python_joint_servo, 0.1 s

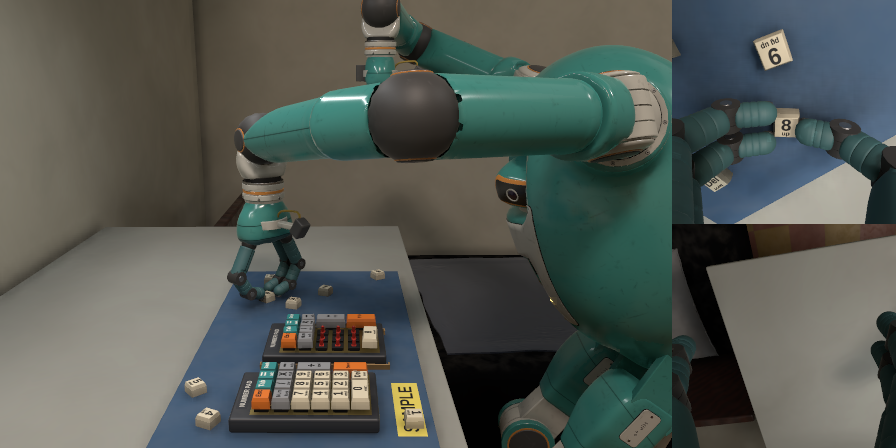R joints 125 69 -67 119 116 -98 -8, 392 -133 221, 0 0 -100, 0 100 0, 126, tips 0 -75 146, 12 74 147, -12 74 147. L joints 102 68 -79 96 -87 81 104, 539 234 18, 0 1 -100, 59 81 1, 11, tips 0 16 130, 12 -13 131, -12 -13 131. Torso joints 402. Camera 337 1071 349, 11 -96 -25, -99 -12 -1
right.servo_j([2.179, 1.203, -1.173, 2.079, 2.024, -1.708, -0.148])
right.gripper.move(0.126)
right.move_thumb(0.000, -0.075, 0.146)
right.move_index(0.012, 0.074, 0.147)
right.move_middle(-0.012, 0.074, 0.147)
left.servo_j([1.776, 1.180, -1.376, 1.667, -1.525, 1.420, 1.822])
left.gripper.move(0.011)
left.move_thumb(0.000, 0.016, 0.130)
left.move_index(0.012, -0.013, 0.131)
left.move_middle(-0.012, -0.013, 0.131)
torso.move(0.402)

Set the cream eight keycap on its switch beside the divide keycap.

left.gripper.move(0.000)
left.move_thumb(0.000, 0.013, 0.127)
left.move_index(0.012, -0.010, 0.130)
left.move_middle(-0.012, -0.009, 0.129)
